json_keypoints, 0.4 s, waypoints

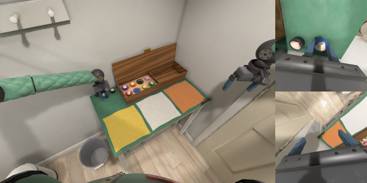R 563 -479 343, 0 0 -100, 0 100 0, 110. L 747 293 28, 0 0 -100, -53 85 0, 41. Base. Head 2 50. Camera 141 2 812, 64 2 -77, 3 -100 0
{"right": {"points": [563.6, -479.5, 463.3, 563.3, -544.1, 343.1, 563.4, -414.1, 343.4]}, "left": {"points": [746.7, 293.3, 148.1, 730.8, 319.1, 28.2, 762.7, 267.7, 28.1]}, "base": [0.0, 0.0, 0.000], "head": [0.035, 0.872]}

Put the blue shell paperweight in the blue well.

{"right": {"points": [563.3, -479.4, 463.6, 562.9, -543.9, 343.4, 563.0, -413.9, 343.8]}, "left": {"points": [745.1, 277.1, 245.3, 731.0, 300.3, 125.3, 759.7, 253.9, 125.3]}}
